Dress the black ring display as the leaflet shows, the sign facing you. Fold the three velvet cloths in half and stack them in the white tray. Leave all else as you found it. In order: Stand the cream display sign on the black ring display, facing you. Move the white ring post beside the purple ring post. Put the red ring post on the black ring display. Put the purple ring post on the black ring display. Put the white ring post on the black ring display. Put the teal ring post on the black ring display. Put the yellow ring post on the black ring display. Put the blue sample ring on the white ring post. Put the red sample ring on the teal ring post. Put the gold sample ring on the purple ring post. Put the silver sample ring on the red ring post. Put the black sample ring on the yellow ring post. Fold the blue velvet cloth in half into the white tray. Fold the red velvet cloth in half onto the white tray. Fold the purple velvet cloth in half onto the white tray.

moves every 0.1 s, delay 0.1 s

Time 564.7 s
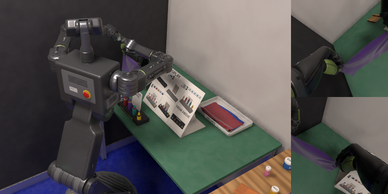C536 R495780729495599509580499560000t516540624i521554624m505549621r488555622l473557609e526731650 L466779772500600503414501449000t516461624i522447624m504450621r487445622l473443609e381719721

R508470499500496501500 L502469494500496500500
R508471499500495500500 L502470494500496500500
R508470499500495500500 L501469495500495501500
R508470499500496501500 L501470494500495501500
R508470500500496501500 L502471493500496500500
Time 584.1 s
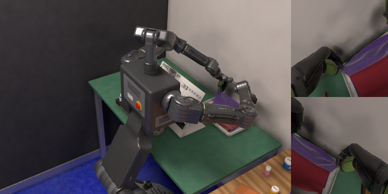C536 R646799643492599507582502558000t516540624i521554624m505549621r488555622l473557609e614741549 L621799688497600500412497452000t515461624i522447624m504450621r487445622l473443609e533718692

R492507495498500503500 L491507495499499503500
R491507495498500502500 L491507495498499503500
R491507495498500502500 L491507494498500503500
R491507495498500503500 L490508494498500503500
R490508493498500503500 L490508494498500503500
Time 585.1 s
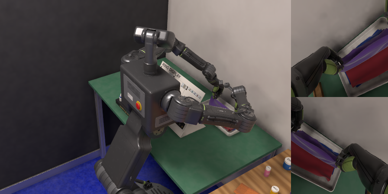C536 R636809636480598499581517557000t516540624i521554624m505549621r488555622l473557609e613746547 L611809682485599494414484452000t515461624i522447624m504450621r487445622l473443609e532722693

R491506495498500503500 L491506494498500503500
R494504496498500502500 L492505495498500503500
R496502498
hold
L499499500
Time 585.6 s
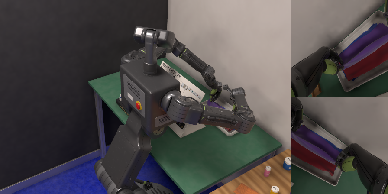C536 R632812634476597496580523556000t516540624i521554624m505549621r488555622l473557609e613747547 L608812679480597490415477452000t515461624i522447624m504450621r487445622l473443609e532722693

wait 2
R498501498 L498501499
R496503497499500501500 L496503498499500501500
R494507496498500502500 L494506496499500502500
R493509496498500503500 L494507496499500503500
R492510496498500503500 L493508496498500503500
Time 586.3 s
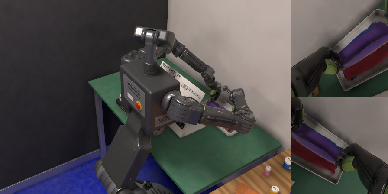C536 R631814633474596494579525556000t516540624i521554624m505549621r488555622l473557609e613747547 L607814679478597490415476453000t515461624i522447624m504450621r487445622l473443609e532723693

R492509496499500502500 L493508496498500503500
R493508495499500502500 L493507496499500503500
R493508495498500502500 L494507496499500502500
R493507496498500502500 L494506497499500502500
R493507496499500502500 L494506497499500502500
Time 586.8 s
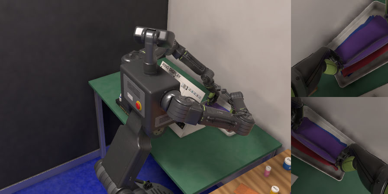C536 R628819631470595491578530555000t516540624i521554624m505549621r488555622l473557609e612750547 L603819677473595487417470454000t515461624i522447624m504450621r487445622l473443609e533726693

R493506496499500502500 L494505496499500502500
R494506496 L494505496
R495505497499500501500 L495504497499500501500
R496504497 L496503498499500501500
hold
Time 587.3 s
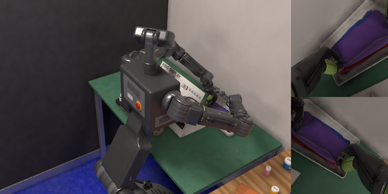C536 R625823629467594489577533554000t516540624i521554624m505549621r488555622l473557609e611751546 L601822675470594485418467454000t515461624i522447624m504450621r487445622l473443609e533728693

hold
hold
R498499499t499483500i501517501m499517504r500514500l500510500 L498499499t499515500i499483502m500479505r500486500l498487500
Rt499480500i501520502m499520505 L496499498t499518499i499479501m500476505
R497499499t499483500m499520504 L496499498m500481504r500490499l499490500
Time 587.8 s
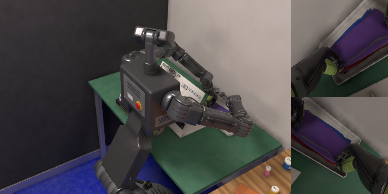C536 R624824629467594489577534554011t516533624i521561624m504558623r488562622l473562609e611752546 L600822675469594485418466454013t515467624i521440625m504439624r487438622l472436609e533728693

Rt500496500i500503500m500507501l500507500 L496499498t500505500i500496501m500497501r500497499l501496500
R498499499m500501500 L497499498t500499501i500503501m500503500r500499500
Rt500503501i500496500m500498500
Lt500498500
Rt500501500
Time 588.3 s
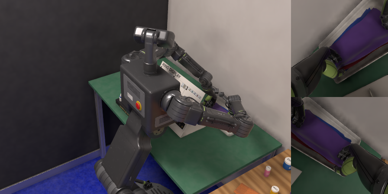C536 R623824629467594489577534554030t515524625i521569625m504569626r488569622l473571609e611752546 L599822674470594485418466454030t515476625i521431626m504431626r487431622l472429609e532728693

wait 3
R499496499 L499496500
R499493499 L499494499
R499490499 L499490499
R499487500 L498487499e501491500
R501483501 L499482501501500499500
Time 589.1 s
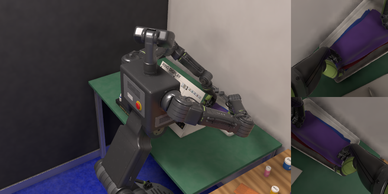C536 R623822628467594489577534554028t515525624i521568626m504569626r488569622l473571609e612751545 L599821674469594485418466454029t515475624i521432626m504431626r487431622l472429609e532727694

R503478501501500499500 L500479502
R505474502502500498500 L502474503501500498500
R505472502502500497500 L502472503501500497500
R506471502502500497500 L503471504502500497500
R506470502502500497500 L503471504502500497500
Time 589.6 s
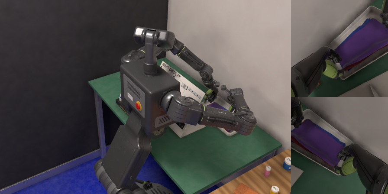C536 R626810629469595491578531555028t515525624i521568626m504569626r488569622l473571609e614746544 L600809675472595486417469454029t515475624i521432626m504431626r487431622l472429609e529719696

R506471502502500497500 L502471504502500497500e496483501
R505472502 L502472503501500497500
R504477501501500498500 L502476502501500498500
R503482501 L501483502501500499500
R502490501501500499500 L500490501
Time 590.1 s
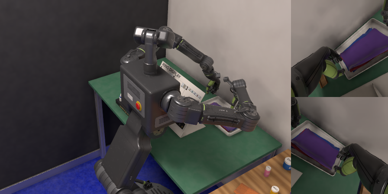C536 R629796631474596494579525555028t515525624i521568626m504569626r488569622l473571609e615739543 L602795677477597489415475453029t515475624i521432626m504431626r487431622l472429609e526711697

hold
hold
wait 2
R498499499
L498502499499500501500t500509500i500491500m500492500r500491500l500491500
L498508498498500503500
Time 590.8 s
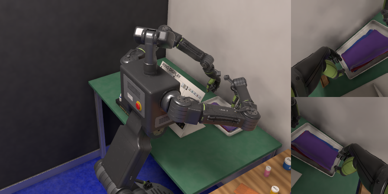C536 R630794631474597495580524556028t515525624i521568626m504569626r488569622l473571609e615738543 L602793678478597490415476453029t515475624i521432626m504431626r487431622l472429609e526710697

L498515497497500506500
L497521496495500509500
L496526496494500511500
L496527495494500512500e517522488
L496523495495500509500
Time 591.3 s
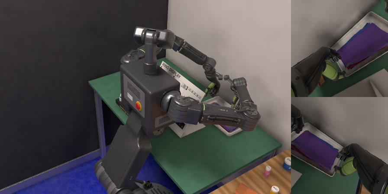C536 R630794631474597495580524556028t515525624i521568626m504569626r488569622l473571609e615738543 L601802676465592483419461455046t515484624i521423626m504423626r487422622l472420609e530717695

L496518496497500505500
L495515497
L496512498
L496512498
L496511498
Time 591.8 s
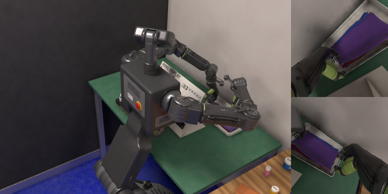C536 R630794631474597495580524556028t515525624i521568626m504569626r488569622l473571609e615738543 L599812674457587478423452458046t515484624i521423626m504423626r487422622l472420609e534724692

L496510497
L495507497
L493504496
L492501496
L492500496
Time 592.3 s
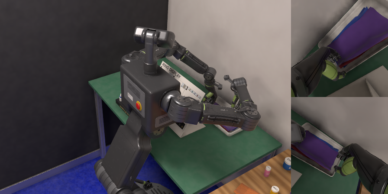C536 R630794631474597495580524556028t515525624i521568626m504569626r488569622l473571609e615738543 L597817673457588478423452458046t515484624i521423626m504423626r487422622l472420609e533727692

L493499496
L493499496
L493500496e500497500
L493501496
L494501495
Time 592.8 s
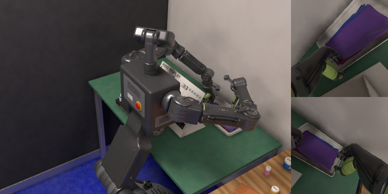C536 R630794631474597495580524556028t515525624i521568626m504569626r488569622l473571609e615738543 L594818671457588478423452457046t515484624i521423626m504423626r487422622l472420609e532726693

L493501496
L493501496
L494501497
L496501498
L497500498
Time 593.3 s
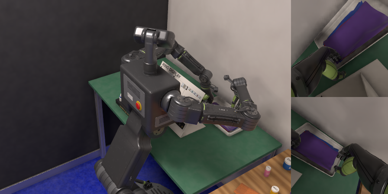C536 R630794631474597495580524556028t515525624i521568626m504569626r488569622l473571609e615738543 L591819669457588478423452457046t515484624i521423626m504423626r487422622l472420609e531725694

hold
hold
hold
L499496500
L499493500
L499490500
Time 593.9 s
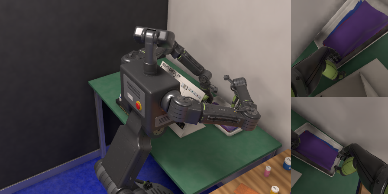C536 R630794631474597495580524556028t515525624i521568626m504569626r488569622l473571609e615738543 L590819668457588478423452458046t515484624i521423626m504423626r487422622l472420609e531725694

L500487500
L501485501500500499500
L503483502501500498500
L507479506503500496500
L511475509504500493500e499484500
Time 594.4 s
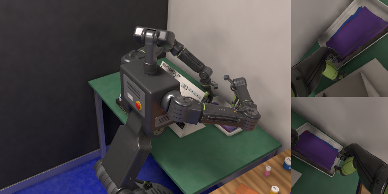C536 R630794631474597495580524556028t515525624i521568626m504569626r488569622l473571609e615738543 L591812669458588479423453457046t515484624i521423626m504423626r487422622l472420609e530721695

L512474510504500492500
L512474510504500492500
L513473510505500492500
L512474510505500492500
L510479508503500493500
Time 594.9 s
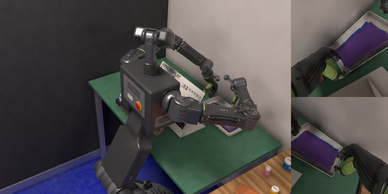C536 R630794631474597495580524556028t515525624i521568626m504569626r488569622l473571609e615738543 L599799675471595486417468454046t515484624i521423626m504423626r487422622l472420609e527713696

L507485505502500495500
L503491502
hold
L499499500
hold
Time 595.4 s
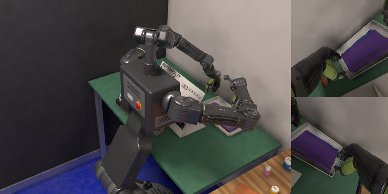C536 R630794631474597495580524556028t515525624i521568626m504569626r488569622l473571609e615738543 L602793677478597490415476453046t515484624i521423626m504423626r487422622l472420609e526710697

Lm500507500r500507500l500506500
Lm499505501r498504501l499509500
Lm500509497r499510498l499509500
Lm501509497r500509498l500509500
Lm501509497r501509498l500509499
Lm501509496r501509497l500509499
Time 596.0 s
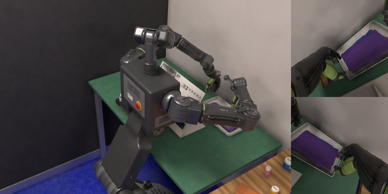C536 R630794631474597495580524556028t515525624i521568626m504569626r488569622l473571609e615738543 L602793678478597489415476453041t515484624i521423626m504433624r486433621l472431609e526710697

Lm500509496r501509497l501508498
Lm500508496r501509496l502508498
Lm500508495r501508496l503507498
Lm500508495r501508496l503507497
Lm500508495r501508495l503507497
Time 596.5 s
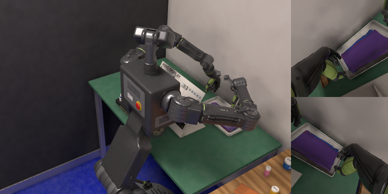C536 R630794631474597495580524556028t515525624i521568626m504569626r488569622l473571609e615738543 L602793678478597489415476453034t515484624i521423626m505447618r488447616l474445607e526710697

Lm500507494r501508495l503507497
Lm501507494r501507495l503507496
L499500500m500507494r501507495l503506496
L498505500m500506494r501507494l502506496
L496511502m500506494r501506494l502506496
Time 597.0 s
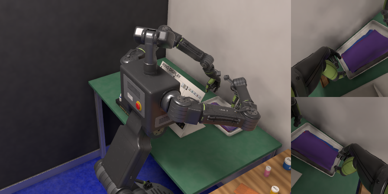C536 R630794631474597495580524556028t515525624i521568626m504569626r488569622l473571609e615738543 L602793678478597489415476453028t515484624i521423626m505459608r489459608l479456601e526710697

L495518503500500501500m500506493r501506494l503506495e503507499
L494523505m500505493r501506494l503505495
L494527505499500501500m500505493r501505493l503505495
L493527505m500505493r500505493l503505495
L493526505500500501500m500503494r500505493l503504495
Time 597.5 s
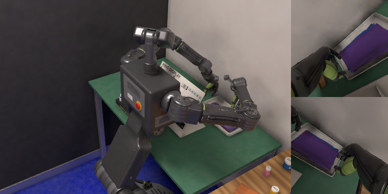C536 R630794631474597495580524556028t515525624i521568626m504569626r488569622l473571609e615738543 L600803680476597489416474453023t515484624i521423626m505468597r491469598l480465594e526715697

L494525505500500501500m500502495r500504493l503503496
L497520502r500503494l503501497e501519501
L498514501m500500497l503500497e500518500
L499511500r500501496e501514499
L500510500m500499497l503500497
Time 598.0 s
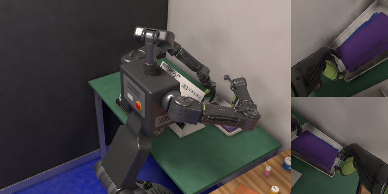C536 R630794631474597495580524556028t515525624i521568626m504569626r488569622l473571609e615738543 L598816682475596488416472453022t515484624i521423626m505472590r491474589l481470587e526724698

L500510499m500499497r500500497l503500497
L500509499r500500497l503500497
L500506500m500499497r500500497l503500497
L500504500m500499497r500500497l503500497
L501502500r500499497l503500497
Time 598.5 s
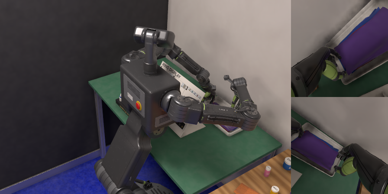C536 R630794631474597495580524556028t515525624i521568626m504569626r488569622l473571609e615738543 L599821682475596488416473453023t515484624i521423626m505470585r492474584l481471583e527728697

Lm500499497l503500497
L500499500r499499498l503500497
Lm500499497r499499498l502500497
L499499499m500499497r499499498
Lr500499498l502500497
Lm500499497r500499498
L499499500r500499498l502499497
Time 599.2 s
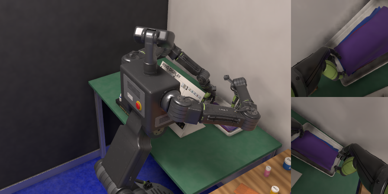C536 R630794631474597495580524556028t515525624i521568626m504569626r488569622l473571609e615738543 L600822682475596488416473453024t515484624i521423626m505468578r492473577l481471577e528729697

L500499500m500499498r499499498l502499497
L501499500m500498498r499499498l502499497
L502500500m500498498r500499498l502500497
L502500500m500498498r500499498l502500497
L502499500m500499497r500499498l502500497
L501499501r499498498l502499497
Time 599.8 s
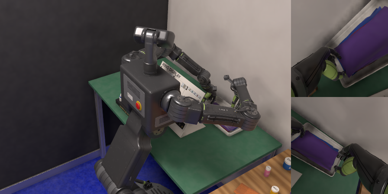C536 R630794631474597495580524556028t515525624i521568626m504569626r488569622l473571609e615738543 L601822682475596488416473453025t515484624i521423626m505465574r492471573l481470574e529730696

L501500501r499498498
L502500500r499498498l501499497
L502500500r499498498
L502499501r500498498l501499497
L501499501l501499497
